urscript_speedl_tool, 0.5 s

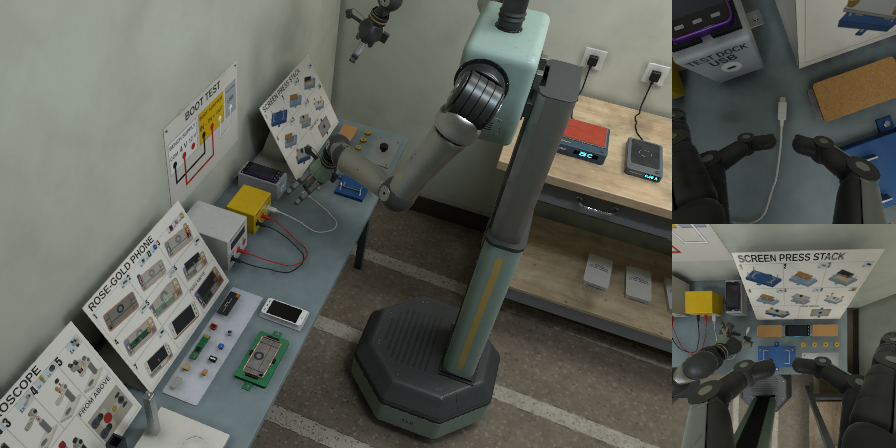R 151 1019 1877, -35 93 11, 29 0 96, 17, tips 0 -18 129, 23 103 129, 0 16 131, -23 102 129. L 52 1418 1698, -27 93 24, 70 2 72, 16, tips 0 18 129, 23 -102 129, 0 -16 131, -23 -102 129. Base. Camera 1473, 6 68 73, 100 -9 0

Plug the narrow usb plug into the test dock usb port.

speedl(in_tool([0.000, 0.000, 0.000, 0.00, 0.00, 0.00]), a=5) # right
rq_move(222) # right
set_thumb([0.000, 0.000, 0.000]) # right
set_index([0.000, 0.000, 0.000]) # right
set_middle([0.000, 0.000, 0.000]) # right
set_ring([0.000, 0.000, 0.000]) # right
speedl(in_tool([-0.019, -0.010, 0.092, 0.01, 0.00, -0.04]), a=5) # left
rq_move(223) # left
set_thumb([0.000, 0.000, 0.000]) # left
set_index([0.000, 0.000, 0.000]) # left
set_middle([0.000, 0.000, 0.000]) # left
set_ring([0.000, 0.000, 0.000]) # left
set_base([0.000, 0.000, 0.000])
